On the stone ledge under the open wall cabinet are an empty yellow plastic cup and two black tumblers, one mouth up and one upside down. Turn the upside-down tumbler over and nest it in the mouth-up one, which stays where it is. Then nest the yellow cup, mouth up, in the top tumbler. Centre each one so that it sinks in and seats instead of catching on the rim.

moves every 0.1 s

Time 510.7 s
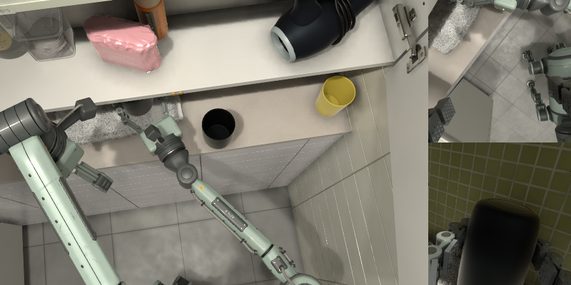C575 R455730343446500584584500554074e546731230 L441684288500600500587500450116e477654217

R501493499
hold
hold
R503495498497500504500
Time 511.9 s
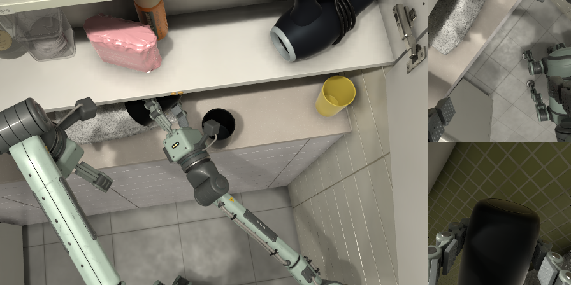C575 R473715336453500588539590521074e561738227 L441684288500600500587500450116e477654217

R525492492479504541500
R525494492480504541500
R525495492480505541500
R524497492481505542500
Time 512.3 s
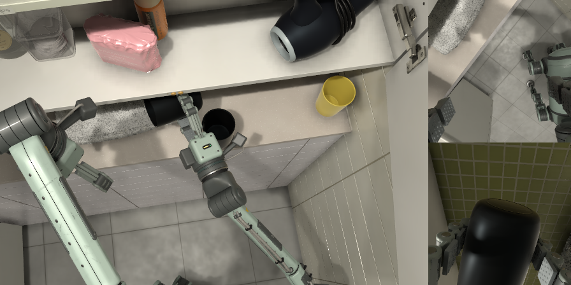C575 R484713331459500591477597489074e560756224 L441684288500600500587500450116e477654217

R524499493482504543500
R525501493483504542500e481534490
R525503493483504542500e487526490
R524506493483504543500e495521490
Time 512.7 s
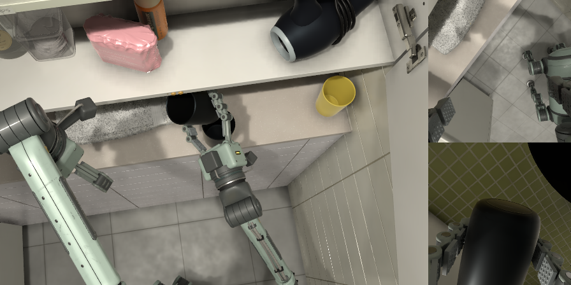C575 R495714328464499593423556471074e553770219 L441684288500600500587500450116e477654217

R523509493484504541500e498519490
R520511494487503535500e494520489
R516512496490502529500e498517490
R510510497494501519500e502511493
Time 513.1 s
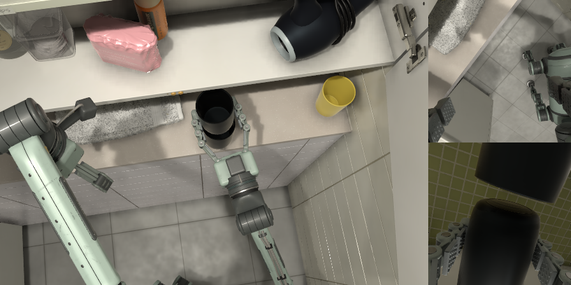C575 R503719325468499595405506468074e551779215 L441684288500600500587500450116e477654217

R506507499497500509500
R502503499499500503500
hold
hold
hold
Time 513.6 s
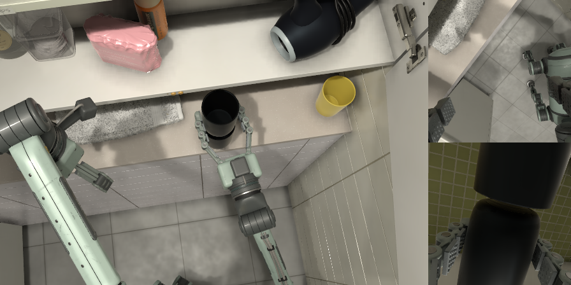C575 R504720325468499595405501468074e552781214 L441684288500600500587500450116e477654217

R499503501501500498500
R498506501501500495500
R498507500502500494500
R499506499502500494500
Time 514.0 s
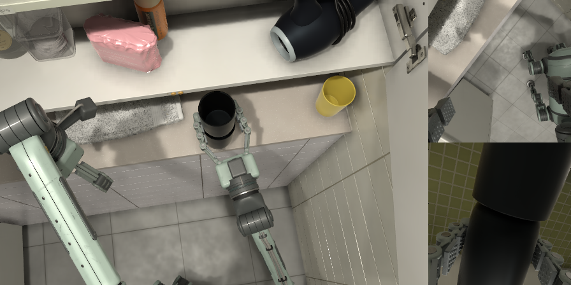C575 R504722325468499595406508468074e553781213 L441684288500600500587500450116e477654217

R500505499501500496500
R499502500501500498500
R498501500
R498501499
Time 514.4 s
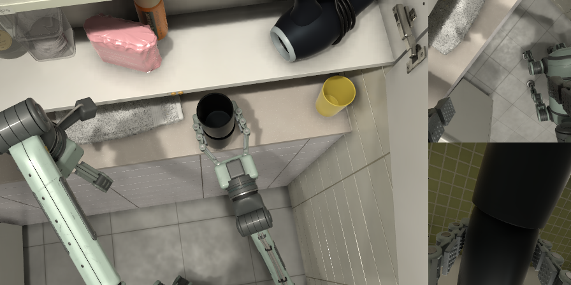C575 R503724325468499595406511469074e554782212 L441684288500600500587500450116e477654217

R498501499499500501500
R499502500499500502500
R501502501499500504500
R503502501498500505500
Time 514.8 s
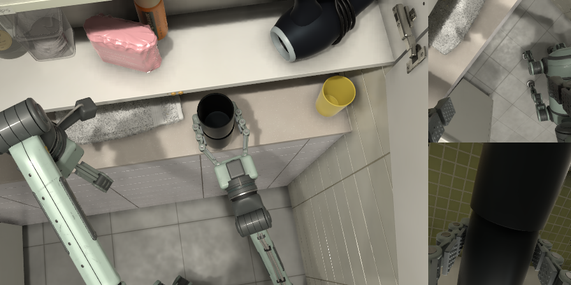C575 R503724325468499595405507468074e553783212 L441684288500600500587500450116e477654217

R503502501498500505500
R502502501499500505500
R501503500
R501504500
